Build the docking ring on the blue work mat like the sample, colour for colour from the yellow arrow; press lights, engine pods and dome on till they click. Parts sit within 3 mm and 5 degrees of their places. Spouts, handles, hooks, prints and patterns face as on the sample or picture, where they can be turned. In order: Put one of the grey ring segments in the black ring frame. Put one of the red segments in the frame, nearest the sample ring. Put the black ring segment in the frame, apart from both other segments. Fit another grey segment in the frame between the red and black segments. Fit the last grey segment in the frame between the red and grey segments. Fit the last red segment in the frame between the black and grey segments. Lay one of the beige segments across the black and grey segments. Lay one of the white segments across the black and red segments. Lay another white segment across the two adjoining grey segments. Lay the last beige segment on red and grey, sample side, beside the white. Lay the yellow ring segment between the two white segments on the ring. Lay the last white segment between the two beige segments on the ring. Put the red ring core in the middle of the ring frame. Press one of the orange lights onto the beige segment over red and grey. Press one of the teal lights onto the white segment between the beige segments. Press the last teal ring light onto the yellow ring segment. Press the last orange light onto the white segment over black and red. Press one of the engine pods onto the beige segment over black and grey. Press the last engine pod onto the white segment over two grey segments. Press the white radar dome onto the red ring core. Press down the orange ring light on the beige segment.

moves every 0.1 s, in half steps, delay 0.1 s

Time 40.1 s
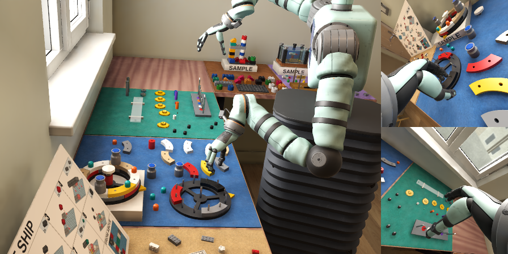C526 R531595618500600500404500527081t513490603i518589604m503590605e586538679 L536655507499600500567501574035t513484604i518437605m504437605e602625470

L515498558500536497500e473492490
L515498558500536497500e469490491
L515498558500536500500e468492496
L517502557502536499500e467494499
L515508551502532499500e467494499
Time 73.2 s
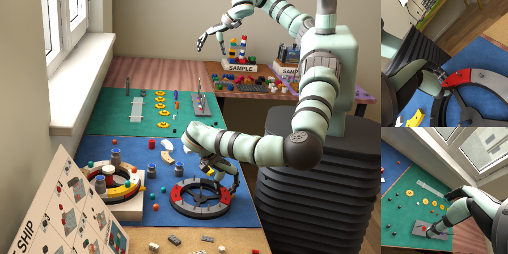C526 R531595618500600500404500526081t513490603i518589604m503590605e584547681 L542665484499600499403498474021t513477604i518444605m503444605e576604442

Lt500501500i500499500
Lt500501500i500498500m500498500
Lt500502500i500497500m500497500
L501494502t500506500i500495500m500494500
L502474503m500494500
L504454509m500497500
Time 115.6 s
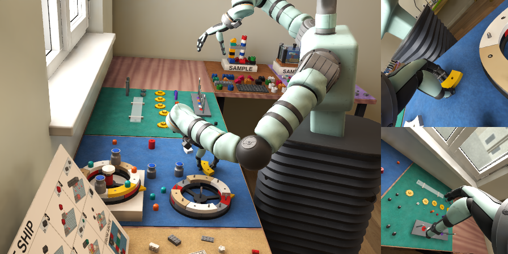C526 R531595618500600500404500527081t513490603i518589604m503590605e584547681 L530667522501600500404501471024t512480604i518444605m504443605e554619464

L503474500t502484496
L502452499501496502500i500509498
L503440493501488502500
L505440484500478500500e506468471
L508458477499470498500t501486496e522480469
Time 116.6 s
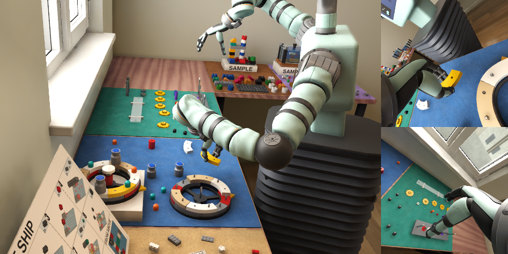C526 R531595618500600500404500526081t513490603i518589604m503590605e584547681 L532653513500600500424500435021t513478604i518444605m503444605e563610451

L507498473500464500500
L507496473500462500500
L508496474500462500500e548502480
L508498474500464500500
L507498473500464500500
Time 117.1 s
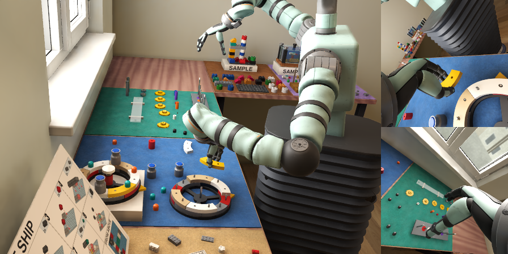C526 R531595618500600500404500526081t513490603i518589604m503590605e584547681 L533653505500600500452500412021t513478604i518444605m503444605e576609444

L507496473500462500500
L510498473500462500500
L510498473498464501500
L507496473497464500500
L507496473500462500500e548506498
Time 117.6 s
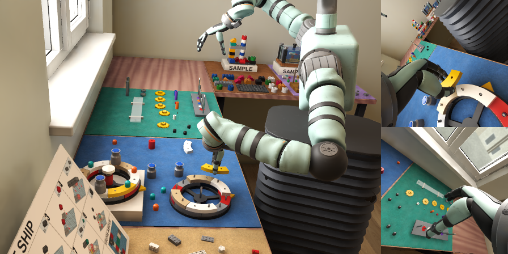C526 R531595618500600500404500527081t513490603i518589604m503590605e584547681 L535653497500600500486500401021t513478604i518444605m503444605e591608440

L508498474500462500500e552510500
L508498474500464500500t500486496
L507496473498464501500
L507496473498462501500
L508498474500462500500
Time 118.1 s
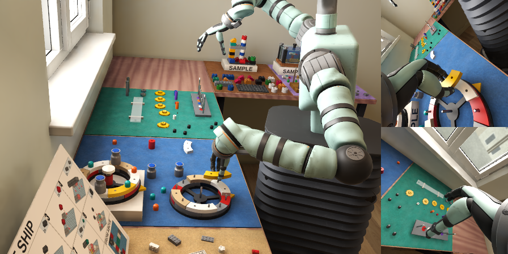C526 R531595618500600500404500527081t513490603i518589604m503590605e584547681 L536653489500600500522500403021t512478604i518444605m503443605e605609439

L508498474500464500500
L507498473498464501500
L507496473498464501500e543508511
L508496474500462500500e541510512
L508498474500462500500e538506512
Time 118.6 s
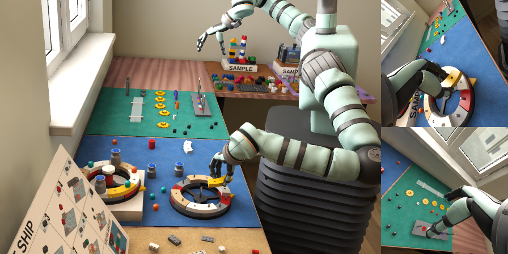C526 R531595618500600500404500526081t513490603i518589604m503590605e584547681 L538653482500600500555500417021t512478604i518444605m503443605e618610441

L507498473500464500500e535504511
L507496473500464500500e534504513
L508498474498464501500
L508500477498466501500
L505508484500476500500
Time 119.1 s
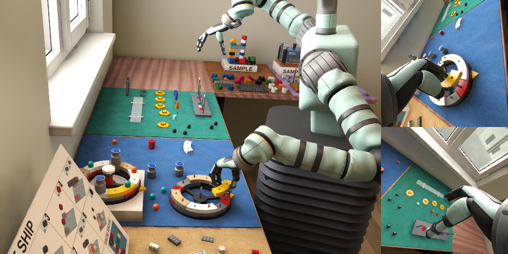C526 R531595618500600500404500527081t513490603i518589604m503590605e584547681 L540654474500600500581500441021t512478604i518444605m503443605e628611445

L503514490500486500500
L502510496498492501500
L503504498
hold
hold
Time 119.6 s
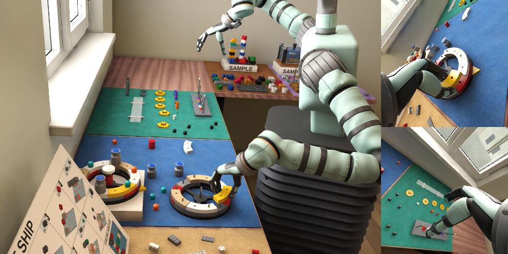C526 R531595618500600500404500527081t513490603i518589604m503590605e584547681 L540657472500600499587500450021t512478604i518444605m503443605e631613447

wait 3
L503500500500498500500
L503502500
L503504500
L501504502501500502500
L500504500
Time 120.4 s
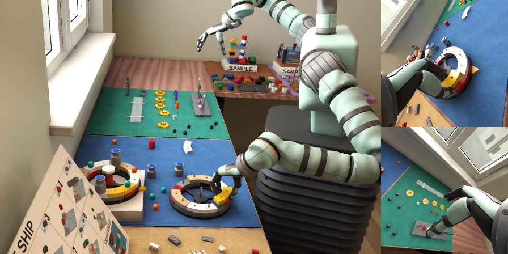C526 R531595618500600500404500527081t513490603i518589604m503590605e584547681 L540658472500600499587500451021t512478604i518444605m503443605e632614448

L503504500
L503502500
hold
hold
L501500502500498500500
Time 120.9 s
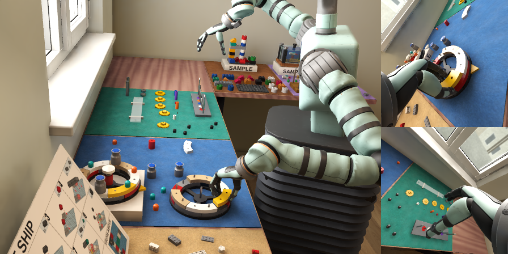C526 R531595618500600500404500527081t513490603i518589604m503590605e584547681 L540659472499600500587501451021t512478604i518444605m503443605e632615449

L501504502
L503506500500498503500
L503504500
L501504502500500500500
L501504502
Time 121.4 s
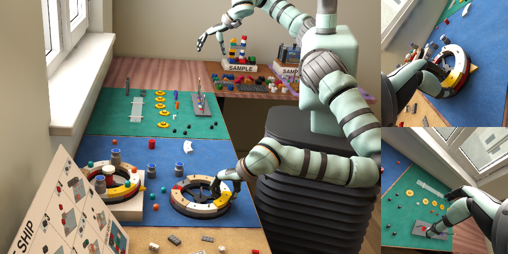C526 R531595618500600500404500527081t513490603i518589604m503590605e584547681 L540661472498600500588501452021t512478604i518444605m503443605e633616450

hold
L503498500t503485496
hold
hold
L500500500500502500500
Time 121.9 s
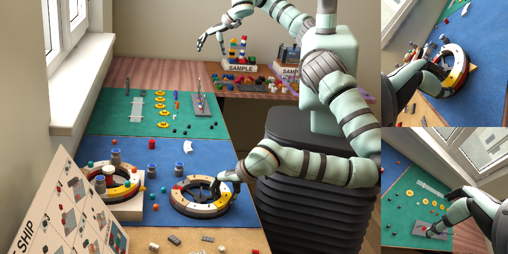C526 R531595618500600500404500527081t513490603i518589604m503590605e584547681 L540662472499600500588501452021t512478604i518444605m503443605e632617450

Lt501489497i500507498m500505499
L503500500500502500500t500496499i500502499m500501499
L503500500t500501500i500499500m500499500
Lt500501500i500499500m500498500
Lt500502500i500498500m500498500
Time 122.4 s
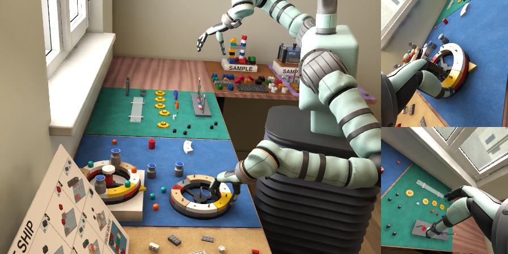C526 R531595618500600500404500527081t513490603i518589604m503590605e584547681 L540663471499600500587501451024t513479604i518443605m503442605e632617450

Lt500502500i500498500m500497500
L501494502t500505500i500495500m500495500
L498474504
L494454512500498500500e488488487
L476452535500494500500
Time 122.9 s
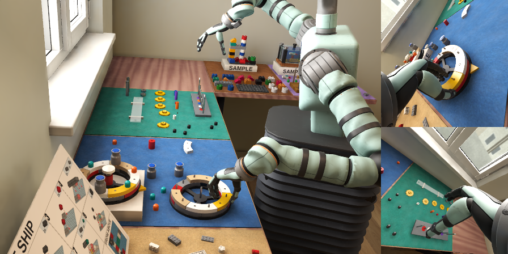C526 R531595618500600500404500527081t513490603i518589604m503590605e584547681 L539659472499600500587501451034t512484604i518438605m503437605e632616449

L457462560501490502500
L446478576500486500500
L439490583500484500500e404540503
L437494587501484502500e397550518
L439496589501484502500e391548527
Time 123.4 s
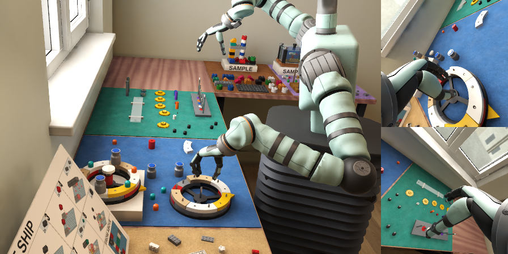C526 R531595618500600500404500527081t513490603i518589604m503590605e584547681 L526653491499600500592501462035t512485604i518437605m503437605e614620446

L444496593502482499500e391546540
L452496597502480499500e395546553
L461496600501480502500e406548568
R504498502 L471496603501480502500e415550581
L483496606500480500500e428546594
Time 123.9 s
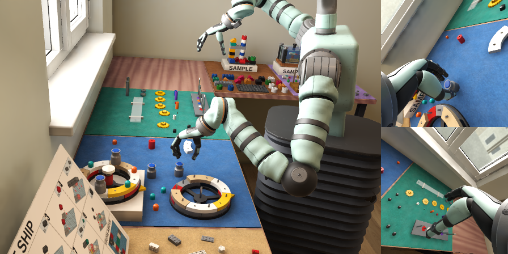C526 R531595618500600500404500527081t513490603i518589604m503590605e584547681 L511653517499600500598500479035t512485604i518437605m503437605e585633459

L496496607502480499500e443544605
L509496607502480499500
L516498607500480500500
L517508599501480502500
L517520584501482502500
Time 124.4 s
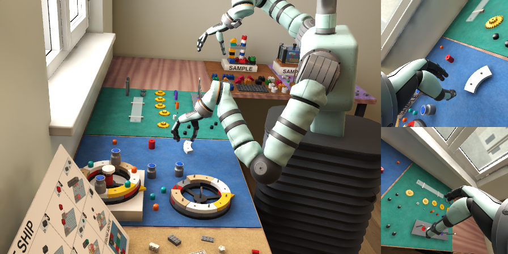C526 R531595618500600500404500527081t513490603i518589604m503590605e584547681 L511654547500600500600500498035t513485604i518437605m503437605e571645489

L512530553500490500500
L506532523500496500500e496498501
L504522505
hold
L502500499
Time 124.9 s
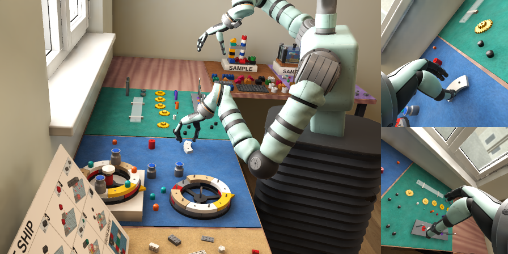C526 R531595618500600500404500526081t513490603i518589604m503590605e585547681 L513661557500600500600500506035t513485604i518437605m503437605e571648500

hold
hold
hold
hold
L502510496
L502524496t500497500i500502500m501503500
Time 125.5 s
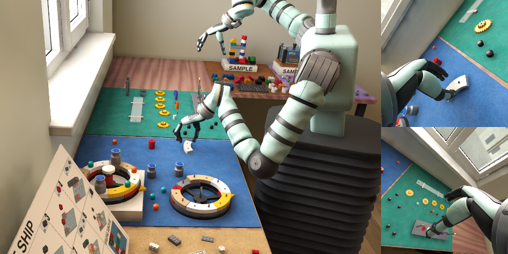C526 R531595618500600500404500527081t513490603i518589604m503590605e584547681 L513661557500600500600500506035t513485604i518437605m503437605e571648499

L503526498t500495500i500504500m501505500
L502520499m500505500
L502512499t500496500i500504500m500505500
Lt500497500i500504500m500505500
Lt500497500i500504500m500505500
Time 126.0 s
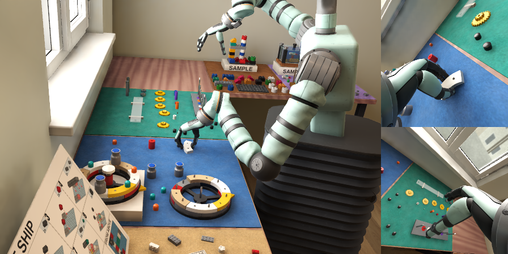C526 R531595618500600500404500527081t513490603i518589604m503590605e585547681 L513667557500600500600500506026t513480604i518441605m503442605e572647496

Lt500499500i500504500m500505500
Lt500501500i499500500m500501500
Lt500494499i500502499m500502499
L502494499t501486497i500506498m500503498
L500474497t501482495i500509497m500505498
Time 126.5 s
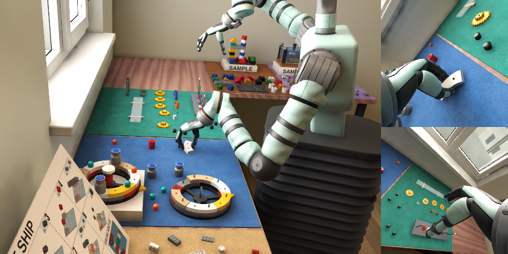C526 R531595618500600500404500527081t513490603i518589604m503590605e585547681 L513667557500600500600500506023t513480604i517444605m503445606e572647496

L501454492500502500500t501484496e494500512
L501444474500506500500i499510498m500507498e492496496
L498444452500512500500
L494460427500518500500
L492478407500522500500i500510497
